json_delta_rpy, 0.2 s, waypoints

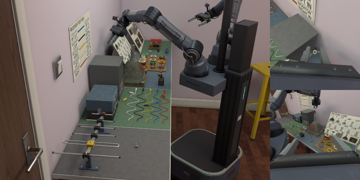R 384 -281 358, 24 93 -28, 97 -23 7, 110. L 579 435 313, 9 69 -72, 99 -13 0, 29. Base. Camera -943 1768 958, 62 -64 -45, -72 -70 1

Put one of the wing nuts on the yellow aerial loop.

{"right": {"position": {"x": 0.4, "y": -0.2, "z": -0.2}, "rotation": {"roll": 0.0, "pitch": -0.1, "yaw": 0.0}}, "left": {"position": {"x": -1.4, "y": 1.4, "z": 6.0}, "rotation": {"roll": 0.4, "pitch": -0.1, "yaw": 0.1}, "grip": 0.00}, "base": {"forward": 0.5, "left": -0.6, "turn_left": 0.0}}
